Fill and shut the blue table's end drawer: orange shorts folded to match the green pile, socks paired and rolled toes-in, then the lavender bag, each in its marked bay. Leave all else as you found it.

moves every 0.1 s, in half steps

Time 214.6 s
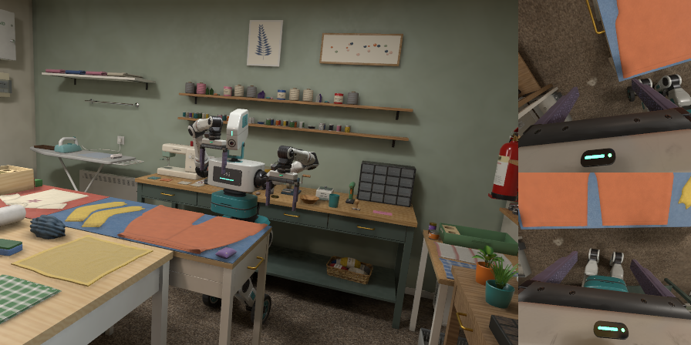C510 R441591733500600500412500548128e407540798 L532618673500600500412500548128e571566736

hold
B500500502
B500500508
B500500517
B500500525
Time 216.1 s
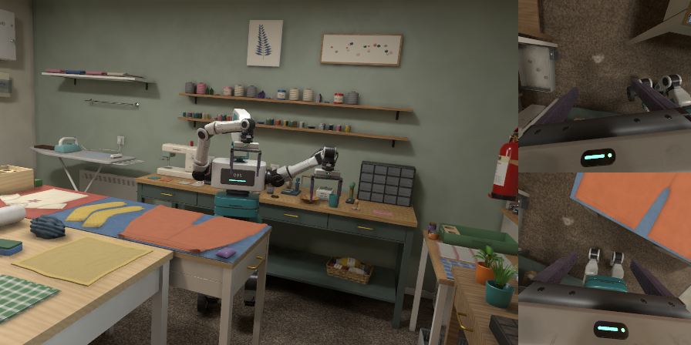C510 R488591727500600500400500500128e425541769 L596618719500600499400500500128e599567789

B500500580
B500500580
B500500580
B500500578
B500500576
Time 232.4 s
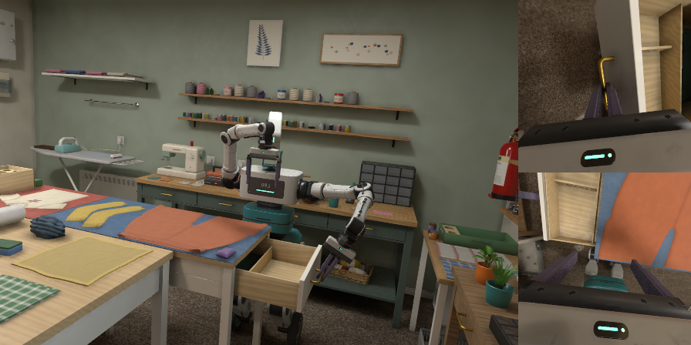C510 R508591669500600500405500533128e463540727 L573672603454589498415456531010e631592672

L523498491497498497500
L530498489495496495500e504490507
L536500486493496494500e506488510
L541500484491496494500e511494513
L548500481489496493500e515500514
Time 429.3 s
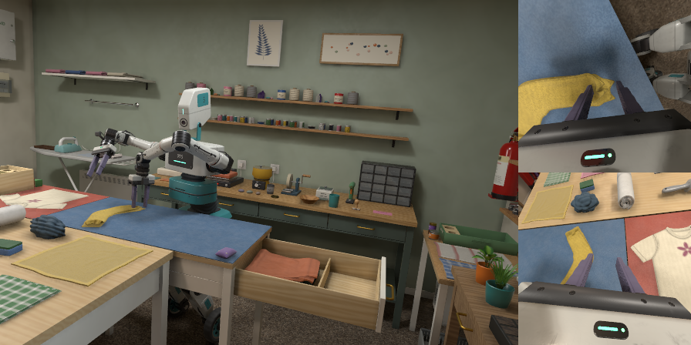C510 R290603713492573433412527540056e286566832 L347645722494600495570507571056e407548686

hold
hold
hold
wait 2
L502502499498502500500
L502504499498502500490
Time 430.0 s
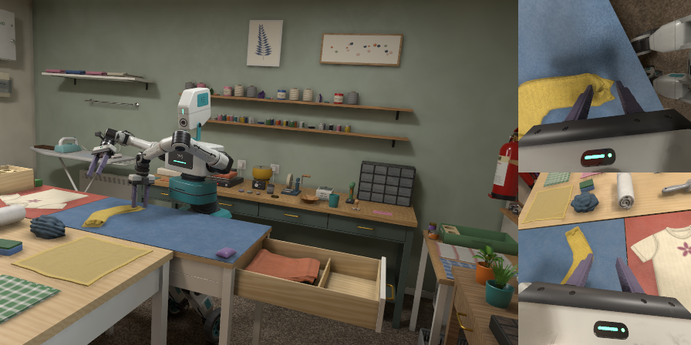C510 R290603713492573433412527540056e286566832 L347645722494600495570508571056e407547686

L499504496
L494504492498500500480
L492504490498500501500
L494504492497500503486
L494502492497500503500
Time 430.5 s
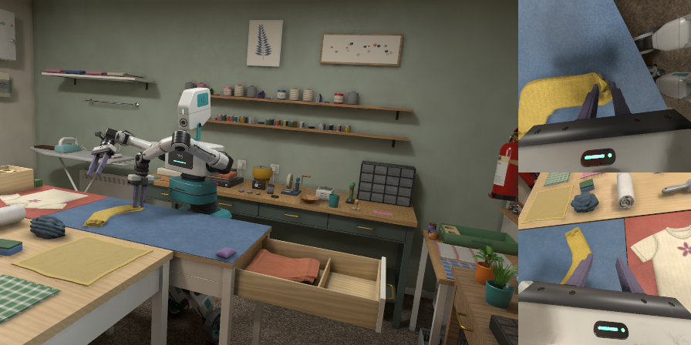C510 R290603713492573433412527540056e286566832 L346645721493600493570510571026e407547686

L493502494495500503490
L494502492495500505500
L493502494495500505492
L494502492495500505492
L493502494497500503500
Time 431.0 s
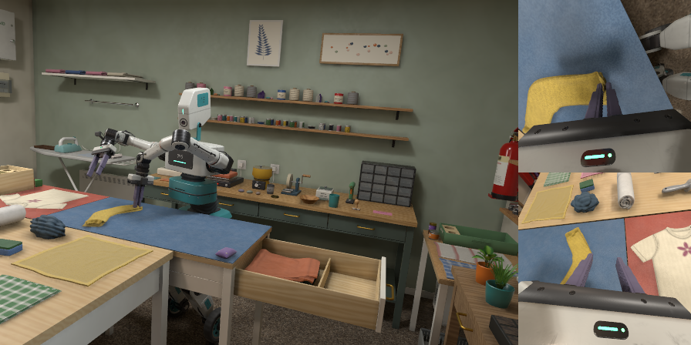C510 R290603713492573433412527540056e286566832 L344645719489599488570516570008e407546687

hold
hold
hold
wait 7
L499496498
L499486498
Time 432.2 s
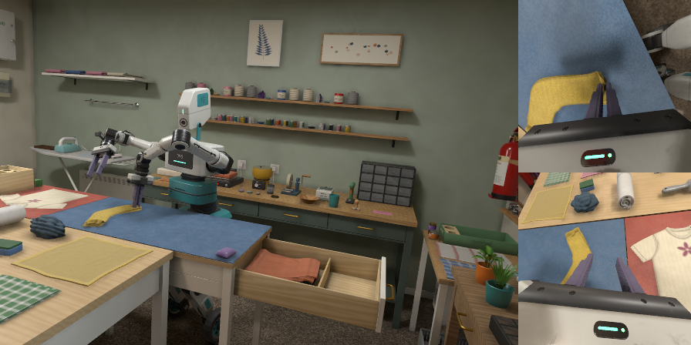C510 R290603713492573433412527540056e286566832 L344644718489599488570517570008e407546687

L497476497500500500495
L497470497502500499500
L497466495e510486501
L497466497502498499500
L496474499
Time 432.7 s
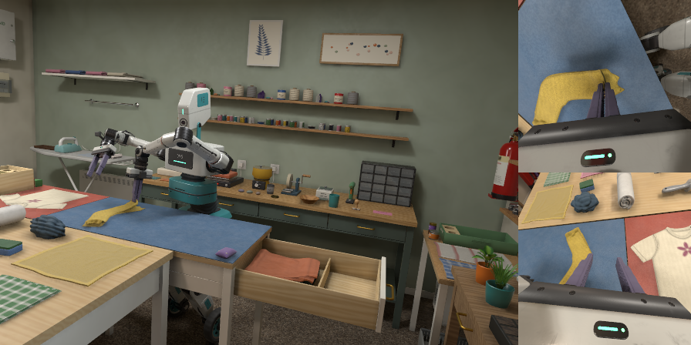C510 R290603713492573433412527540056e286566832 L343635718490599490569515571004e409543687

L497482497
hold
L500498500
hold
hold
L502506500
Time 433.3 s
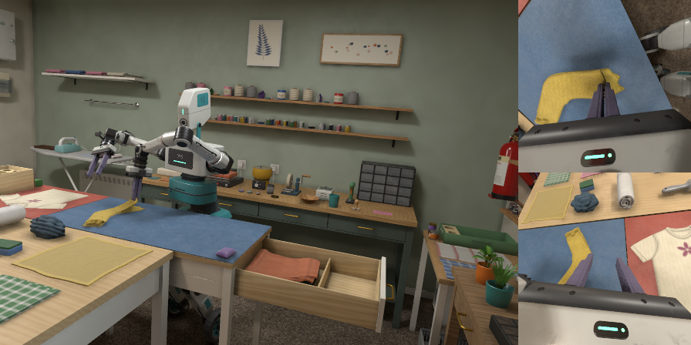C510 R290603713492573433412527540056e286566832 L343634718490599490569515571004e410542687

L504512501
L508518502498500501500
L510524502497500503500
L510526502497500503500
L508524502
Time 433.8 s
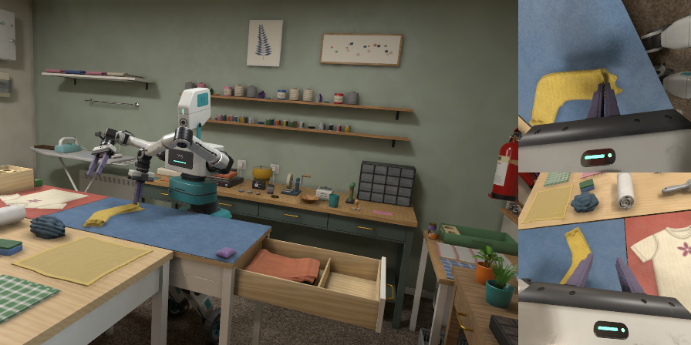C510 R290603713492573433412527540056e286566832 L345640718488598488569517570004e409543687

L506520501498502501500
L506514501
L504508501500500502500e499494504
hold
L500500500
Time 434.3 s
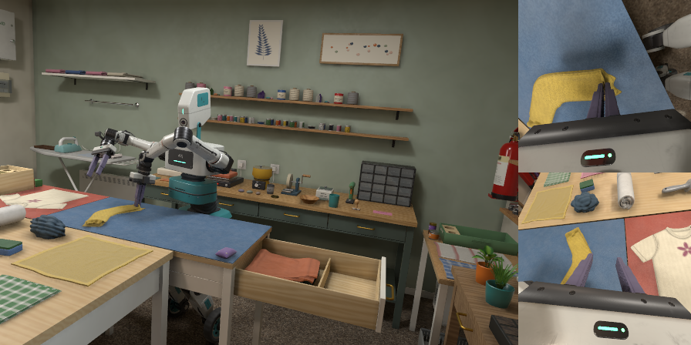C510 R290603713492573433412527540056e286565832 L346642718487598487569519570004e409543687

hold
L500500500500500500518
L500498500
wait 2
L500496500500500500526
L503482503
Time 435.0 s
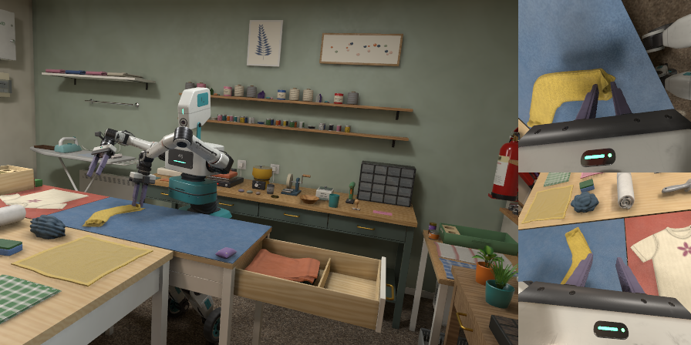C510 R290603713492573433412527540056e286566832 L346642718486598487569519570030e409543687

L506472508500500500536
L505480505
hold
hold
L500500502
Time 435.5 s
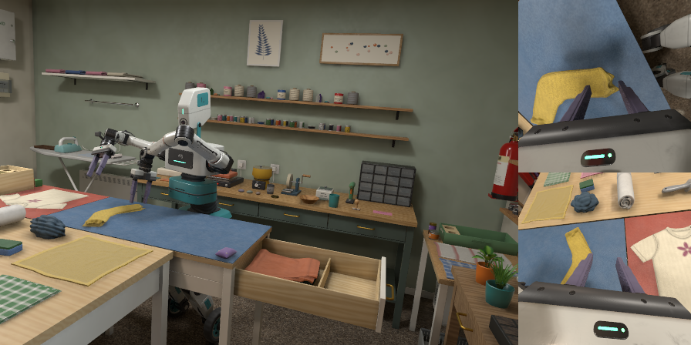C510 R290603713492573433412527540056e286566832 L346638719486598487569519570066e411541687

L497498505
L494498509
L496500507
hold
hold
hold
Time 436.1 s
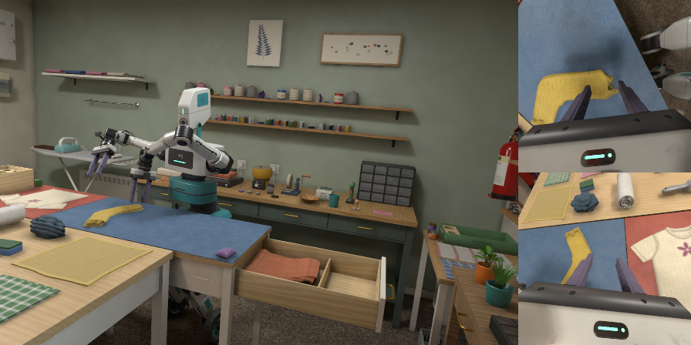C510 R290603713492573433412527540056e286566832 L346638721486598487569519570066e410541688

hold
L500504500500500498500
L498510500503500497500
L498516500505500495500
L498518500506500493500
L498516500503500495500
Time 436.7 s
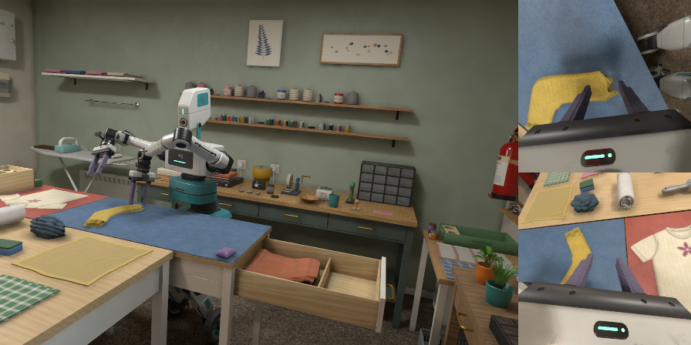C510 R290603713492573433412527540056e286566832 L345641721490599490570514571066e408544687

L498514500503500497500
hold
hold
hold
L500502500
L500504500
